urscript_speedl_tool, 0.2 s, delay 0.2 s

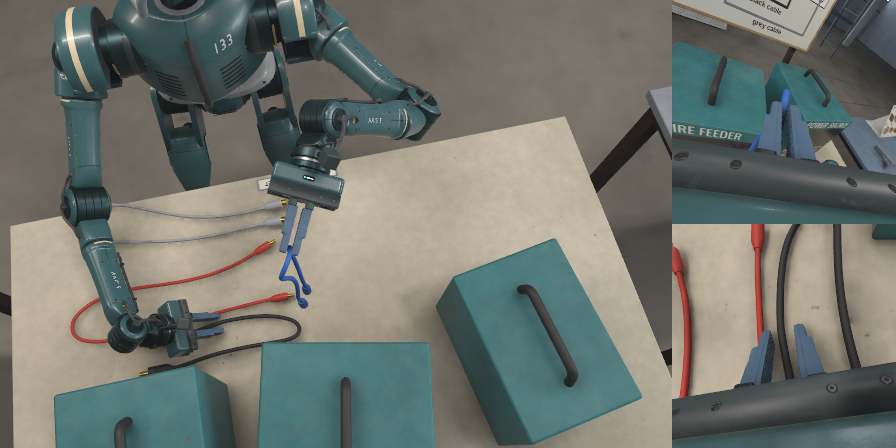R -289 1307 266, 67 71 23, 33 0 -95, 24. L -85 866 296, -24 23 -94, -96 -22 19, 7. Base. Camera 1323, -2 93 36, 100 2 0

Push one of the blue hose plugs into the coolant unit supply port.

speedl(in_tool([0.014, -0.001, -0.029, 0.00, 0.00, 0.00]), a=5) # right
rq_move(199) # right
speedl(in_tool([-0.053, -0.205, -0.071, 0.27, 0.15, -0.32]), a=5) # left
rq_move(255) # left
set_base([0.000, 0.000, 0.00])
